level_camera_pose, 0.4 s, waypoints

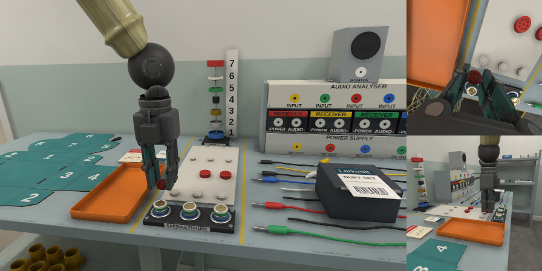R -96 248 470, 1 100 -1, 98 -1 -17, 28. Base. Camera 316, -1 31 95, 100 3 0
R476562367501600499598499483028 B500500500

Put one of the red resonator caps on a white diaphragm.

R476562363501600499598499483026
